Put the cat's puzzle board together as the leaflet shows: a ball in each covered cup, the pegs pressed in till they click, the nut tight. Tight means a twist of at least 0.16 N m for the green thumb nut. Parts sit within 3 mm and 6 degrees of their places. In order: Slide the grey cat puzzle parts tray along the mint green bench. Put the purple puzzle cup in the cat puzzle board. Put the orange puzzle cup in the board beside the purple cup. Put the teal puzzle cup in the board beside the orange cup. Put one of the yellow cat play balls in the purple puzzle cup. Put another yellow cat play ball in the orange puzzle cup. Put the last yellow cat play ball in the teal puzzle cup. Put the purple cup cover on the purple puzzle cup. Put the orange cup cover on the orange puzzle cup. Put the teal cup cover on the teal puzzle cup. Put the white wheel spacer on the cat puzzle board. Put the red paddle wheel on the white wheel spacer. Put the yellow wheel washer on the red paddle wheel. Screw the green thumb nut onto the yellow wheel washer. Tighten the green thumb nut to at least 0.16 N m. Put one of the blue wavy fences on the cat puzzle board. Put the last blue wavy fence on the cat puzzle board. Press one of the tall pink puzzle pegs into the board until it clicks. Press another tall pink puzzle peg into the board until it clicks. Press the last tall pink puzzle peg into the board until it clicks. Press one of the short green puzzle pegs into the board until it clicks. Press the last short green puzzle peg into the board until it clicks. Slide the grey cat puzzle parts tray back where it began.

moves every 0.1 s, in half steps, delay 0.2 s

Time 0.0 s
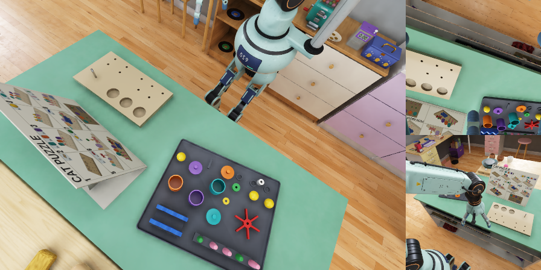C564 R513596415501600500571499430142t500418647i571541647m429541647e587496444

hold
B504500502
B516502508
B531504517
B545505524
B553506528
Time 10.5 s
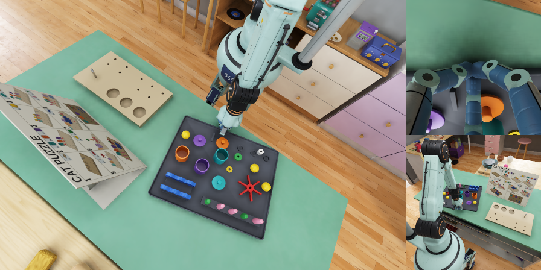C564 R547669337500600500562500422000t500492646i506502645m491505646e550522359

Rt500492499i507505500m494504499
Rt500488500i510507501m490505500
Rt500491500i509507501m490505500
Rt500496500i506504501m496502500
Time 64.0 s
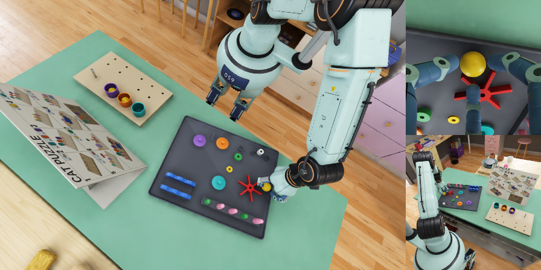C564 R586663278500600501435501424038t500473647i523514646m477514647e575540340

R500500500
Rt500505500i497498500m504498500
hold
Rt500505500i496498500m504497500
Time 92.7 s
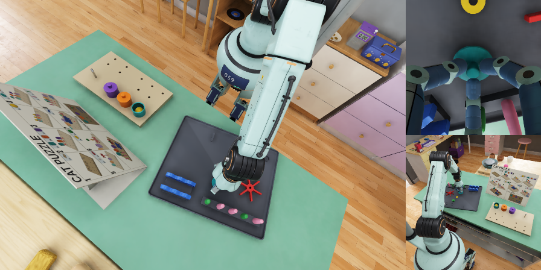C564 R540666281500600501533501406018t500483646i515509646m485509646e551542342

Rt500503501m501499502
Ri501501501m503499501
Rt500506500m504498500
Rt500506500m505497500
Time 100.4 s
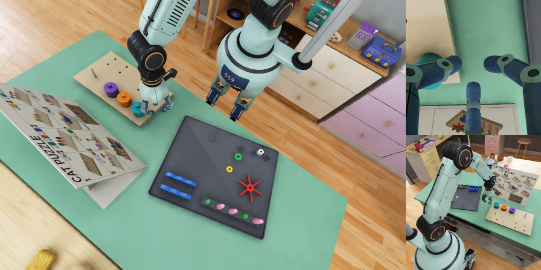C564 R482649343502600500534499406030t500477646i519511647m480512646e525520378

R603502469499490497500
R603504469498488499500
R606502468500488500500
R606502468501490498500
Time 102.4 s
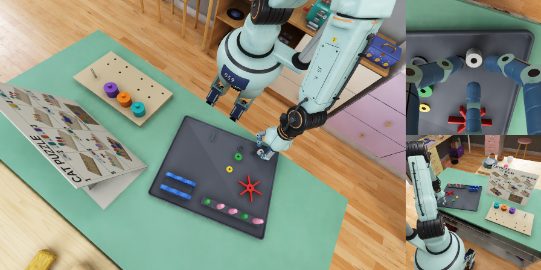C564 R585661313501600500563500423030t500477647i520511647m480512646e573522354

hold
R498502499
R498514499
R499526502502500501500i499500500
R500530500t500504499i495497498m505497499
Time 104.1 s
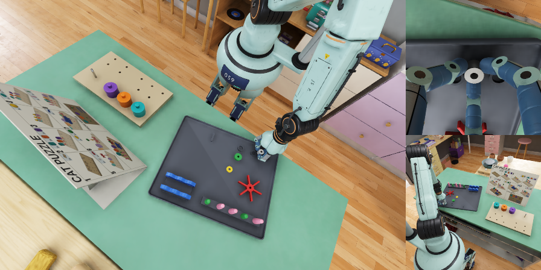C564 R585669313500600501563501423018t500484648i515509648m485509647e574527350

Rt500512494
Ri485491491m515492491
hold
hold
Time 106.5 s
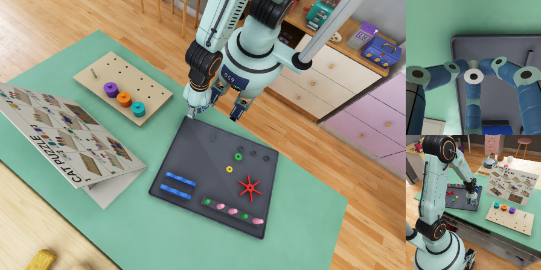C564 R511650345501600500563499423015t500484646i513508646m486508646e539511379

R404496542
R404498542
R402496541
R404496542
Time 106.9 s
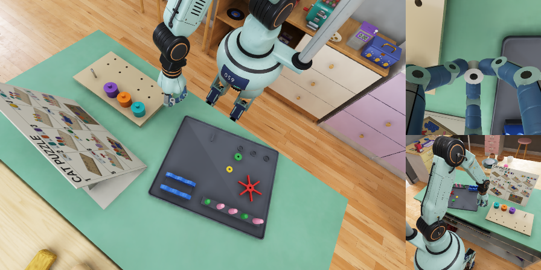C564 R490648354501600500563499423015t500484646i513508646m486508646e530514383

R406498543
R404498542502500504500
R404498542
R404498542
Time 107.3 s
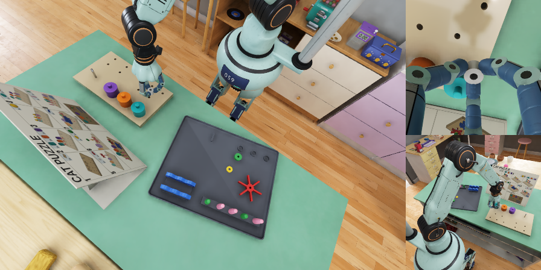C564 R468648363501600500563499423015t500484646i513508646m486508646e520519387

R403500544
R404500542
R405500541
R404502542
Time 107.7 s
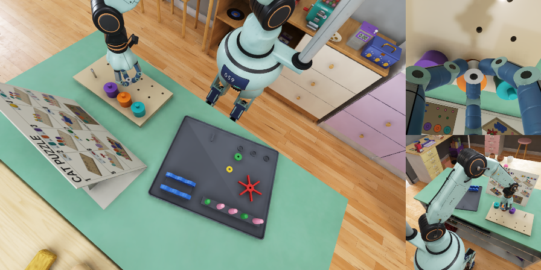C564 R447648372500600501563500423015t500484646i513508646m486508646e509526391

R404502542
R404502542
R413504539
R428508533
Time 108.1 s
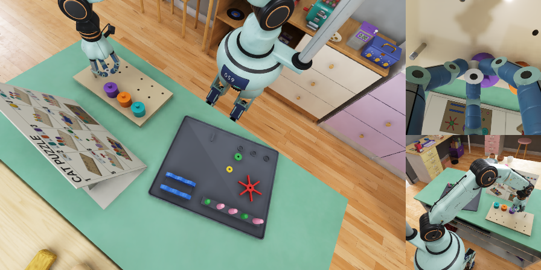C564 R428648380500600501563500423015t500484646i513508646m486508646e498538396

R451512522
R475514510
R489508503
R497502501
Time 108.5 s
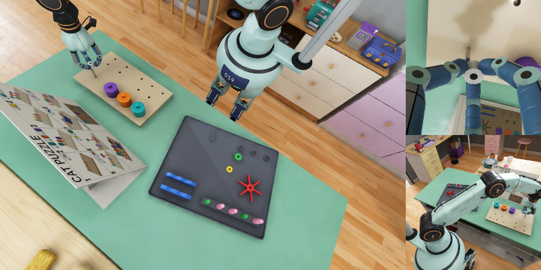C564 R410650388500600501563500423015t500484646i513508646m486508646e489551400

Rm516494492
hold
hold
R499504497501500498500
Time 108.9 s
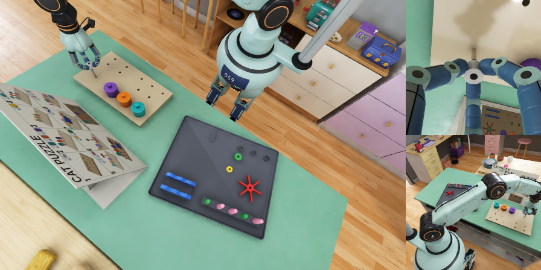C564 R409651389500600501563501423015t500484646i513508646m486508646e488553401

R498508496
R499512497
R500512500
R500512500
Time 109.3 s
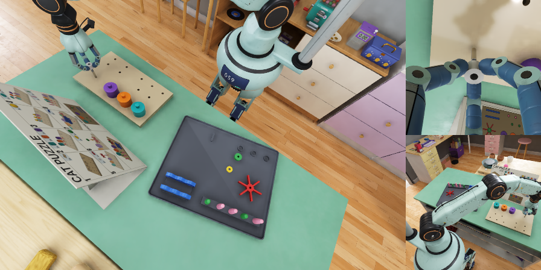C564 R409651388501600501563500423015t500485646i514508646m486509646e488555400

R500510500
R500510500
R500512500
R500512500
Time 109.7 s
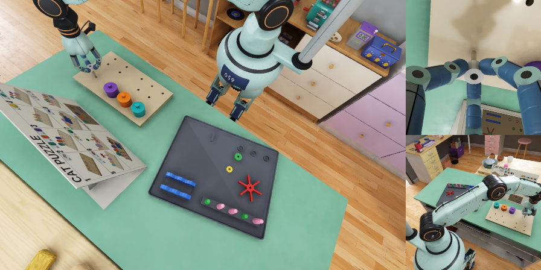C564 R409654388501600501563500423015t500485646i514508646m486509646e487556400

R498512499m515492491
R498512499
R500510500
R500510500
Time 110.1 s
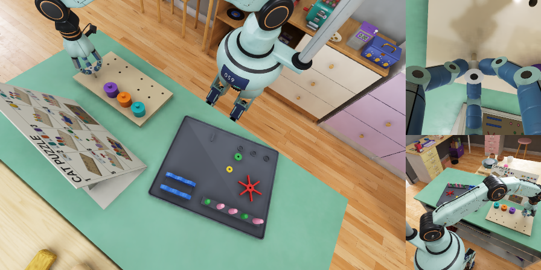C564 R409657388501600501563500423015t500485646i514508646m486509646e487558400

R500512500
R500512500
R500510500
R500510500
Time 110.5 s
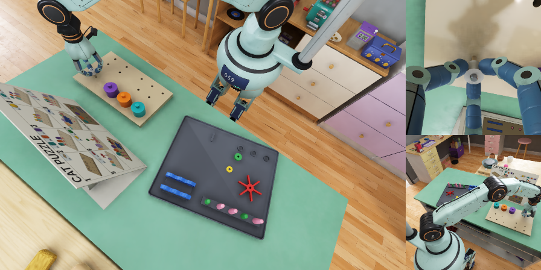C564 R409659388501600501563500423015t500485646i513508646m486508646e486559400

R500512500
R500512500
R500512500
R500510500
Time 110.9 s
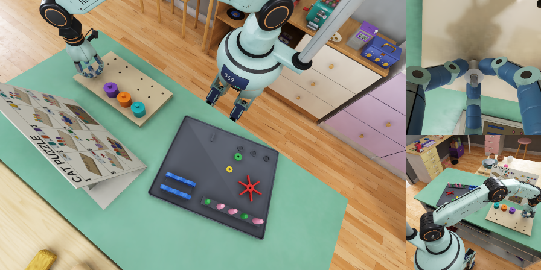C564 R408661388501600501563500423015t500485646i513508646m486508646e486560400

R500510500
R500512500
R500512500
hold
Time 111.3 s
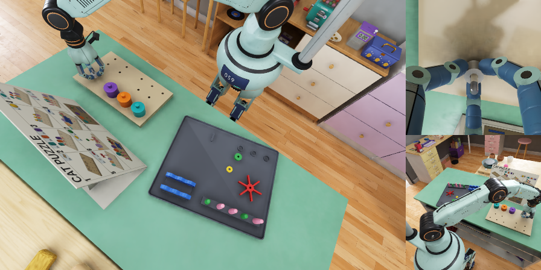C564 R409664388501600501563500423015t500485646i513508646m486508646e485562400

hold
hold
Rt500509496i487494493m512494494
Rt500503499i496498498m504498498
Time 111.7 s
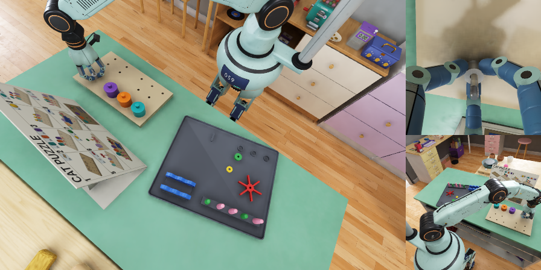C564 R409665388500600501563501423015t500485646i513508646m486508646e485563400

Rt500499500i501500500m499500500
Rt500497500i503501500m497502500
Rt500495500i504502500m496502500
Rt500491500i508505500m492504500
Rt500493500i506504500m495503500
hold
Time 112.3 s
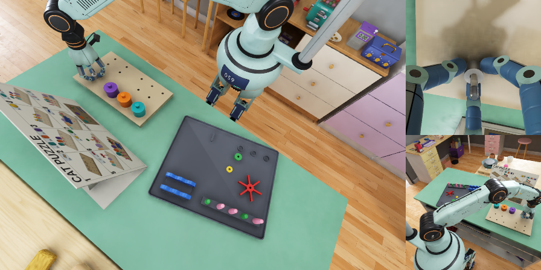C564 R409665388501600501563500423022t500481646i516509646m483510646e485563400

hold
Rm499500501
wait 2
R500490500
R500476500
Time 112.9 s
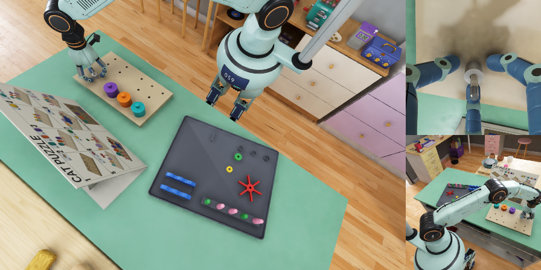C564 R409665388501600501563500423035t500474646i522513646m477513647e485563400

R500454500
R501440498
R509446494
R520458486t500499500i501501500m500501500
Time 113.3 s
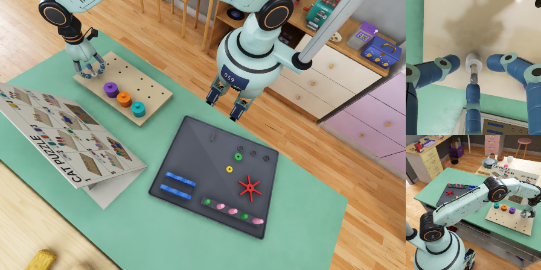C564 R408658388500600501563501423035t500474646i522513646m477513647e486559400

R542474469
R562484456499502497500
R577490446
R584492439
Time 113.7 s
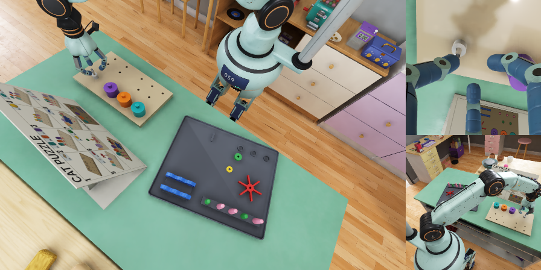C564 R415650383500600501563501423037t500474646i523513646m478513647e491549398

R587494438500502500500
R587496438
R587498438
R587498438499502497500
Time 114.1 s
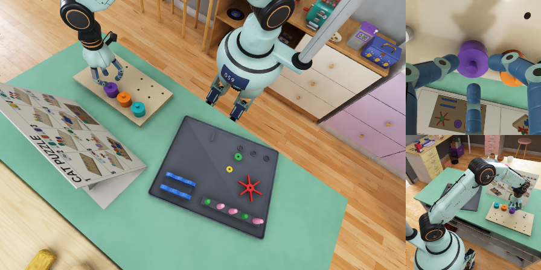C564 R434649371500600501562501421037t500474646i523514646m477514647e500536392

R587498438
R587498438498502499500
R586500440
R586500440498502499500
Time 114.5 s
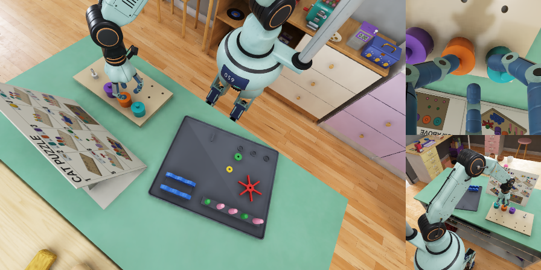C564 R453648357501600501561500421037t500474646i523514646m477514647e511528385

R584500439499504497500
R587500438
R587502438500502500500
R587502438500502500500
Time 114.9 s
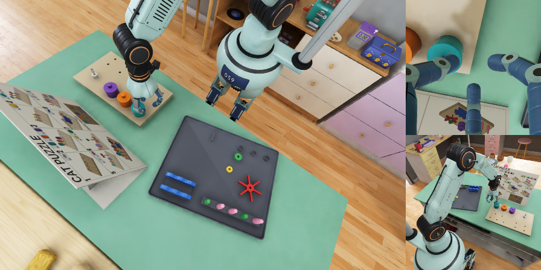C564 R472648344501600501559500419037t500474646i523514646m477514647e520523379

R587502438498502499500
R586502440
R586504440499502497500
R587504438499504497500
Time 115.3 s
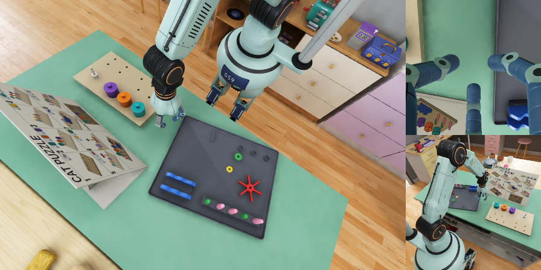C564 R491649331500600501558500419037t500474646i523514646m477514647e530520373

R587504438
R587504438498502499500
R584506439498502499500
R584506439498502499500
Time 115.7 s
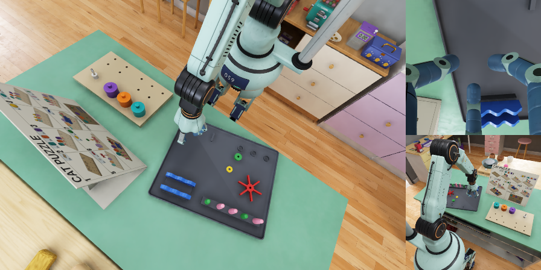C564 R510649318501600501556500417037t500474646i523514646m477514647e538520367

R587508438
R587508438498502499500
R586508440
R584510439499502497500
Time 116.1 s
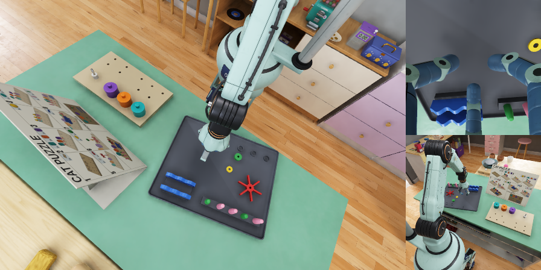C564 R527651306500600500555500417037t500474646i523514646m477514647e546522360

R584512439
R584514439498502499500
R586518440
R585520442498502499500
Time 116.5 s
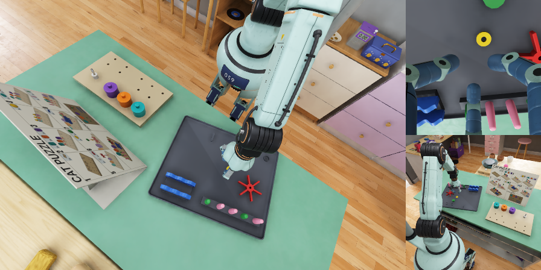C564 R548653291501600500554500416037t500474646i523514646m477514647e555526353

R574526447
R560530455
R539532470
R519528488
